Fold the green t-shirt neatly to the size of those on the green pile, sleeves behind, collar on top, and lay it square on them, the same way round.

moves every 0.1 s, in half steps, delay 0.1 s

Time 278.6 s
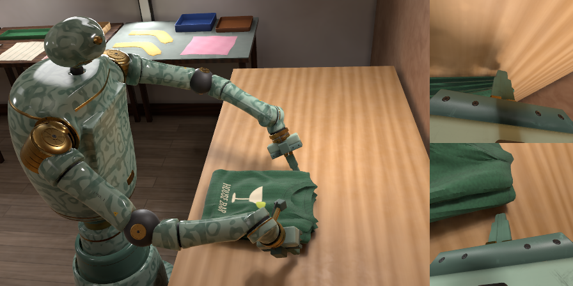C534 R536742469548582531587462468000e437694453 L550742557536582455592461503000e471676618

R501494510 L496494491
R502492513 L497494489
R501492514 L497492486
R501490517 L497490486
R500490519 L496490483
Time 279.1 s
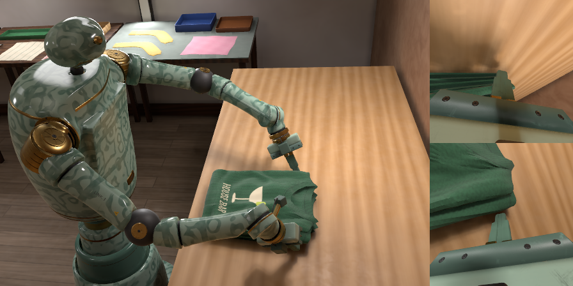C534 R536741471548582531587462468000e438694454 L550741554536582455592461503000e472675617

R502490520 L496490483
R502490520 L496490483
R502490520 L496490483
R501492517 L495492485
R503494514 L496492488
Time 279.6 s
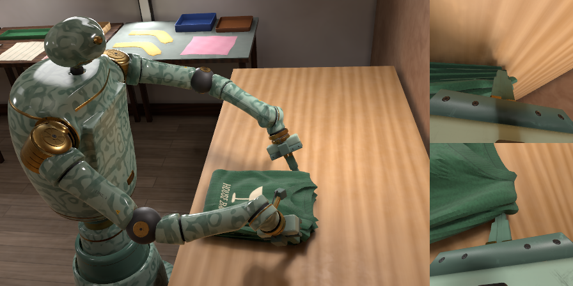C534 R537738477548582531587462468000e439694456 L549738549536582456592461503000e473674615

R503494511 L499494490
R501494510 L498496492
R498496508 L497498493
R499498506 L499498494
L499498497
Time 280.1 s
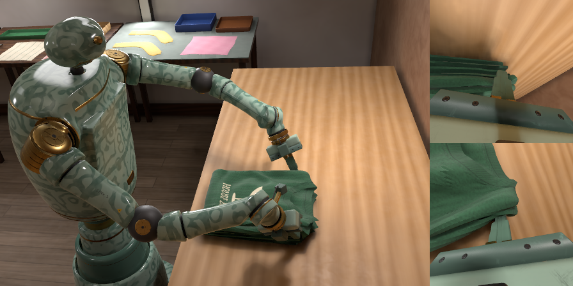C534 R538737479548582531587462468000e439693457 L548737547536582456592461503000e473674614

hold
hold
hold
R498498496 L500498504
R498498492 L499498509
R497498489 L500498512
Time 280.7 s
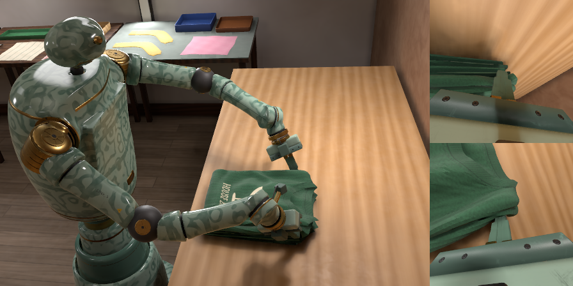C534 R538737479548582531587462468000e439693457 L549737548536582456592461503000e473674614

R497498486 L502498513
R495498485 L501498514
R496498483 L499498516
R496496483 L501498517
R494494482 L501496517
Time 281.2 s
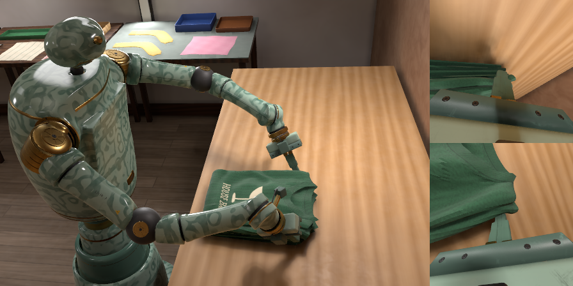C534 R537737475548582531587462468000e438693454 L549737552536582455592461503000e472674617

R494494482 L500494519
R494492480498500499516 L499490521502500501516
R488480481494498501500 L496480521503500502500
R483464482492498505530 L489464521508500502527e504466524
R473440486490498505500 L479440522513502501500
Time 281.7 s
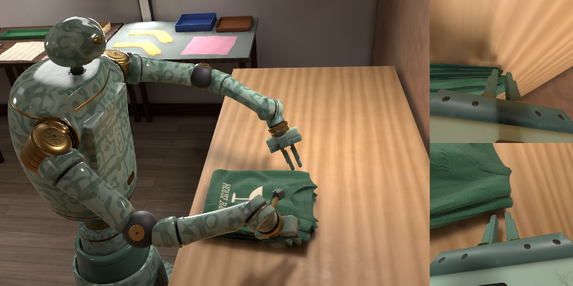C534 R534733470546584529587462470036e437693450 L548733557535584458593462502036e472670622

R467422489487498506515 L471422520515502502515
R460418496485498509500 L463418515517502503500
R457422504485498512513 L459420510517502506513
R454424509484498514500 L454422507519502507500
R450424512484498514512 L450424505518502509512
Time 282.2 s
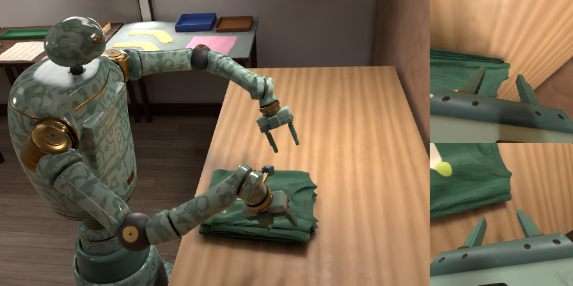C534 R526714469540589519590465475064e436688445 L540714561532589469593465496064e472658629

R448426515485498512500 L447426503518502509500
R446430519485498512510 L443428500518502509510
R446434519487498513500 L443432500517502506500e497438501
R445436520488498512509 L444436499515502507509
R447442521489498510500 L444442499515502507500
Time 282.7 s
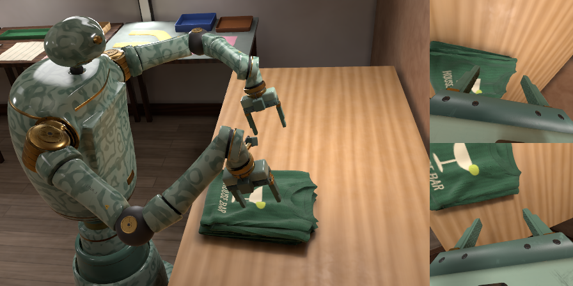C534 R512696473531595508594471480095e438678439 L526696561527595483595471489095e472644631

R451448522489498510506 L447448495513502506506
R456454522492498509500 L452454494511500505500
R460458520493500507505e511450490 L455458493509500505505
R462464519493500507500 L459462494509502505500
R468468518493500507504 L464468494509502505504
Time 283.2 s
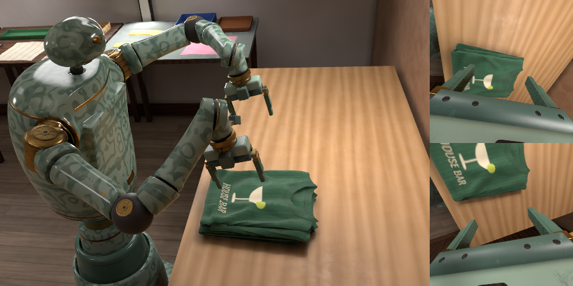C534 R500683479524597499596476483106e441662434 L513683560522597493596477485106e471631630

R471468517496498507500 L468470495507500504500
R474474515497498505500 L471474494505500503500
R483484508 L482484496
hold
L499498502
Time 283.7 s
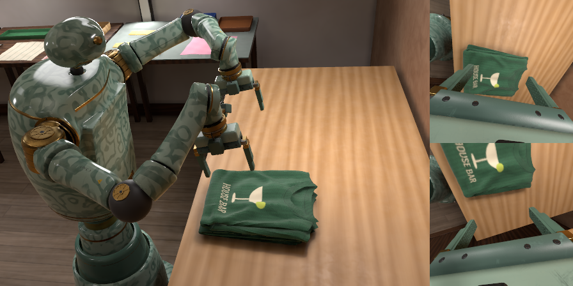C534 R495677482521598497597479485110e442654434 L507677559520598496597479484110e470626628

hold
R499500502500500500490 L500500500500500500490
R503504499501500498500 L504506500498500499500
R511510497504500498484 L512512500497500498481
R520520494508502495500 L521518501492500498500
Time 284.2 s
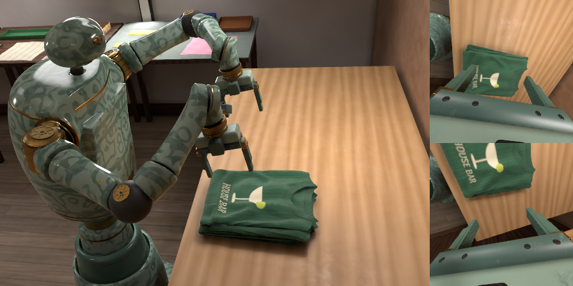C534 R496679482521598498596479485086e441656434 L509679559521598495596479485086e470627629

R527526491511502493486 L528528501486498496485
R534536486513502490500 L537538501484498495500
R541544483513502490485 L543546503485498493486
R549554478513502490500 L551552501485500493500
R552558476513500490486 L557558502484500495486
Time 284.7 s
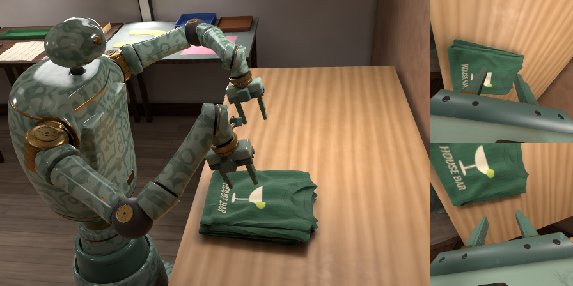C534 R506689478529595509594474480057e439672436 L519689559525595484596473489057e471638632

R557564476512502488500 L561564504484498495500
R560566476512502488486 L562566503483498494485
R560566476512502488500 L562566503483498494500e503550495
R557566476513502490485 L563566501485498493486
R555566480513502490500 L558566501485498493500
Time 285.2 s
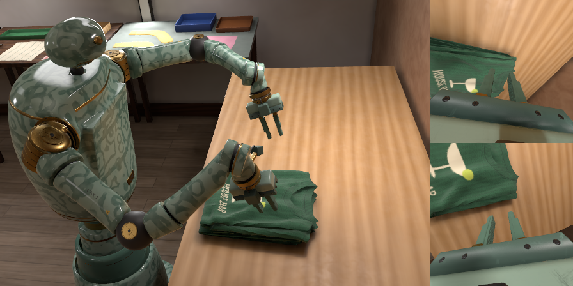C534 R521707471536591519592469476014e437685443 L535707560529591471595468494014e473652631

R552564480512502488486 L554566500485498493486
R546558486512502488500 L548558499483498494500
R540552489512502488500 L542554497483498494500
R535548493511502490500 L534550495487498494500
R534548495509502494500 L530548493490500496500
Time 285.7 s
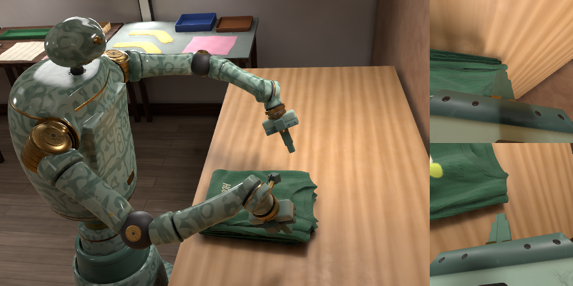C534 R532722467543586528589464471000e437689447 L547722560532586460593465500000e473663627

R532548498508502495500 L530546490492500498500
R531546500506502494500 L529546492492498498500
R526542500506502494500 L524544491492498498500
R522536502506500494500 L520538491494498499500
R518526504507500497500 L515528491494498499500
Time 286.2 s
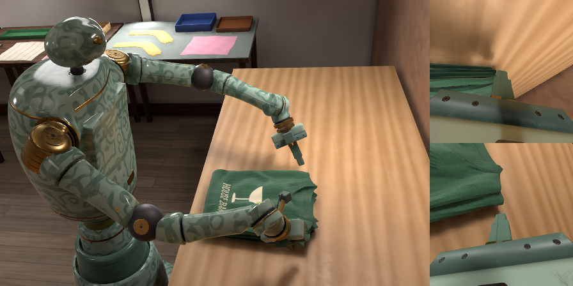C534 R539735467547582533587463468000e441689453 L554734558534582454593463503000e473672617

R513518506507502497500 L509522489494498499500
R508510510 L503512488
R505506515 L499506486498500499500
R505502519 L499502483
R504500521 L497502482
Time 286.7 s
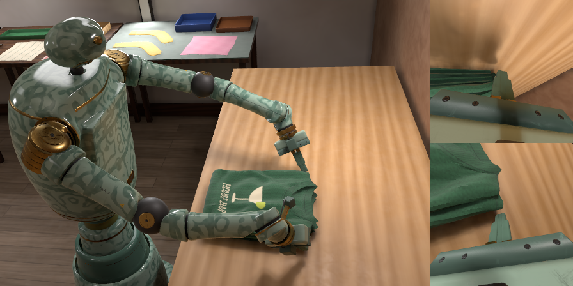C534 R542739470548580535586463466000e444687458 L556739554535580451593463505000e473676610

R503498523 L495498478
R503494523 L495494481
R503492523 L495492481
R502492520 L497492482
R501492517 L496494483
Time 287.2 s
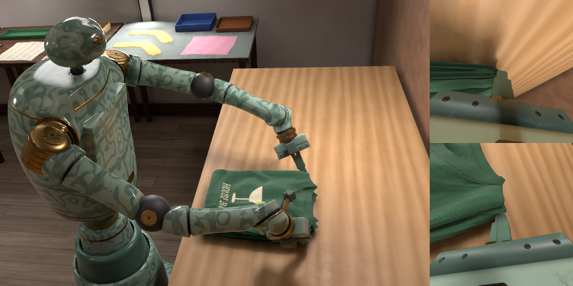C534 R543738476548580535586463466000e444688460 L555738548535580451593463505000e473676607

R501494517 L495494485
R502494515 L497496486
R501496514 L497498489
R500498512 L498498492
R501498510 L498498492
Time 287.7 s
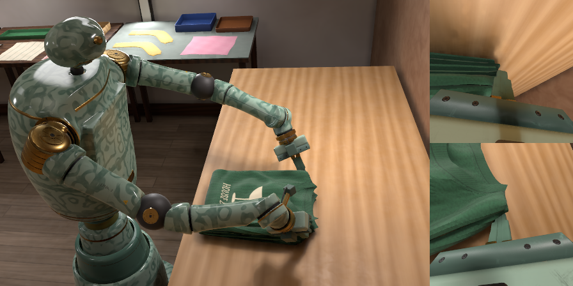C534 R544737479548580535586463466000e445688462 L554737545535580451593463505000e473676606

R500498507 L498498492
R500498507 L497498493
R499500506 L497498493
R500498504
L499498497
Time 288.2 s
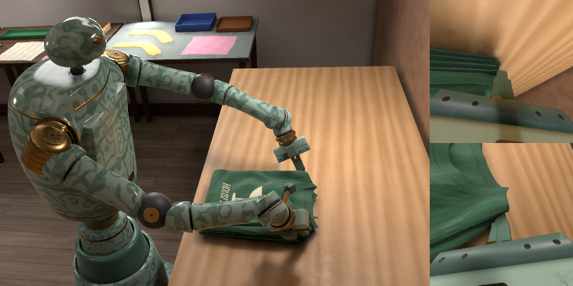C534 R544737481548580535586463466000e445688462 L554737544535580451593463505000e473675605

hold
L498498499
hold
R499498502
hold
R498500496 L500498504
R498500492 L500498507e501494506
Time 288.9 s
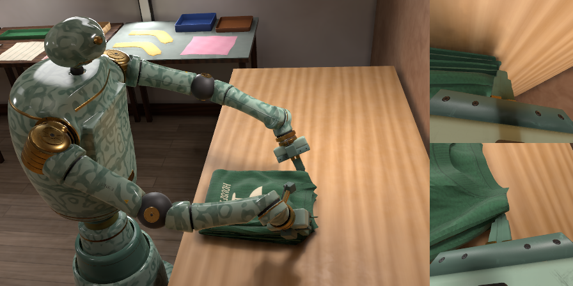C534 R544737481548580535586463466000e445688462 L554737544535580451593463505000e473675605

R497498489 L501500510e502494508
R497498489 L502498513e501496510
R497498486 L501498514e499500509
R497496486 L501498514
R497496486 L501498514
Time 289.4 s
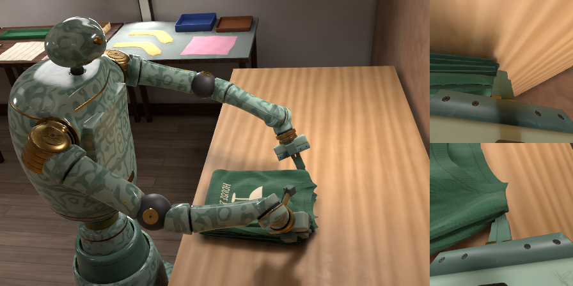C534 R544737478549580535586463466000e445688461 L554737546535580451593463505000e474675607

R495498485 L501496514
R496498483 L502496515
R495496481 L501496517
R495494481 L502496520
R494492480500500500516 L499492521500500500516
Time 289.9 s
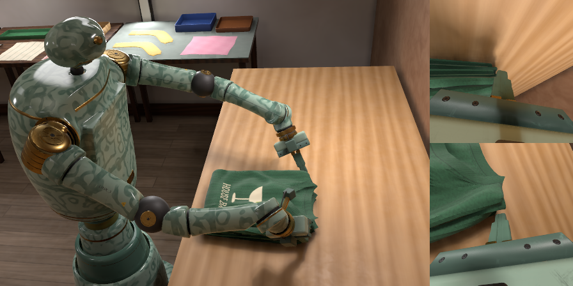C534 R543736473548580535586463466000e444688458 L555736551535580451593463505000e473675610

R488480481494500501500 L495480523504500500500
R479464480491498504536 L489464526512502500521
R468442483487498506500 L475440525515502502500
R458426488484498507514 L464424525517502503514
R453418497483498508500 L456418518517502503500e504436547
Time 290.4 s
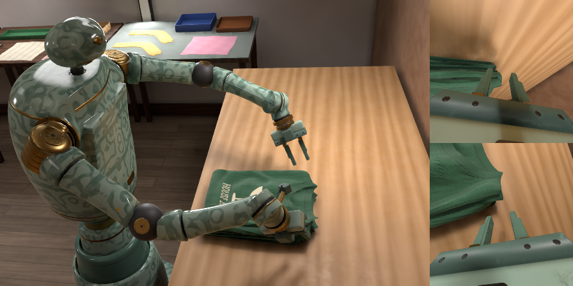C534 R538727469546584529588463469049e441689453 L552727557534584458593463501049e474670618

R453422504484496511512 L455420512518502504512
R454424507485498512500 L453424508519502507500
R453426508485498512511 L452426506519502507511
R450426512485498512500 L449426504517502506500
R449428514485498512509 L446428504516502508509
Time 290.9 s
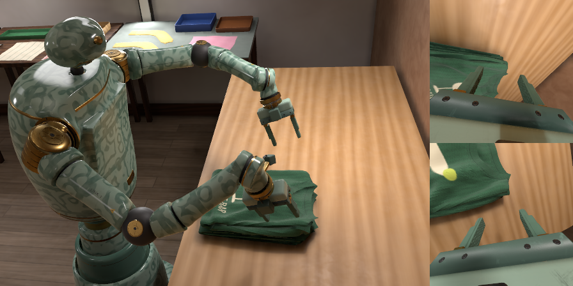C534 R524705470537592516592467476073e440684445 L539705560530592473594467493073e474651628

R448430515485498512500 L447430503516502508500
R450434516488498512508 L448434501516502508508
R452438517489498510500 L449438499515502507500
R453442518489498510507 L450442497513502506507e495448497
R458448519489498510500 L454448498511500505500e493446496
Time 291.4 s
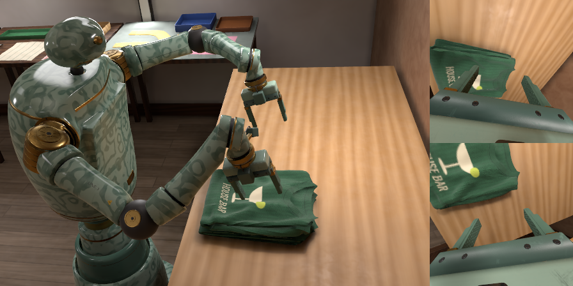C534 R512688474529596506594473481097e442672440 L526688560525596485596473488097e472638629

R461452518492498509505 L457452497511500505505e494456494
R463456517493498507500 L461458495511502505500e495464492
R466460517494500506504 L464462494510502504504
R471464517494500506500 L466464493508502502500
R472468515494500506504e500442493 L470468496507500504504
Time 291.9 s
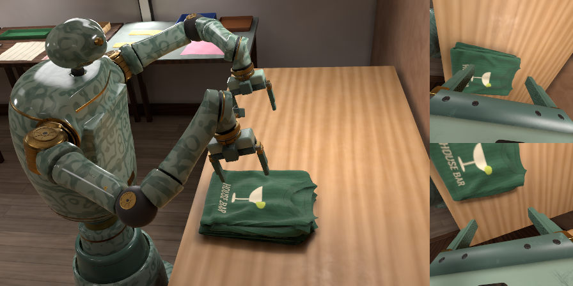C534 R504678479524597500596476483106e443661436 L517678559523597493596477486106e471630628

R474472515494498506500e497446493 L473472495505500503500
R478476512 L475474494505500503500
R485486509499500502500 L483484497
hold
hold
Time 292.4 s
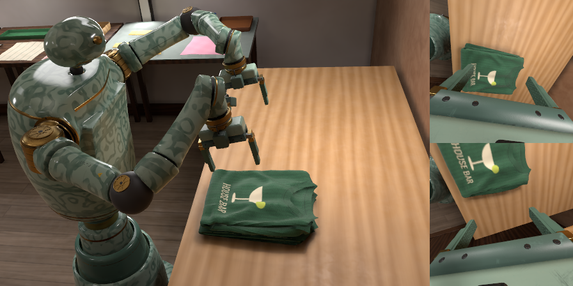C534 R499673482521598497596479484110e443649435 L511672558520598497597480485110e470623626

hold
hold
hold
hold
hold
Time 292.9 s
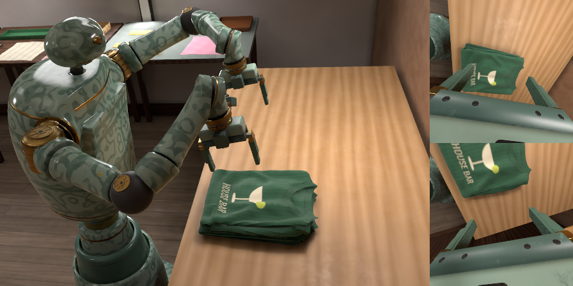C534 R499673482521598497596479484110e443650435 L511672558520598497597480485110e470623626

hold
hold
hold
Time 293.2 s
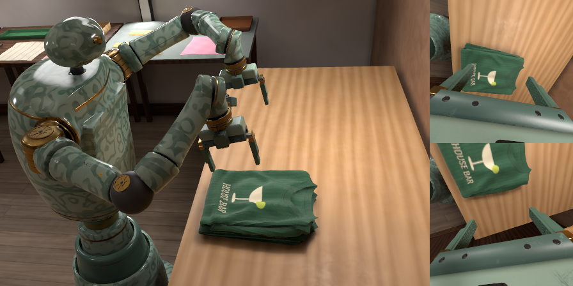C534 R499673482521598497596479484110e443650435 L511672558520598497597480485110e470623626

R500498500
done
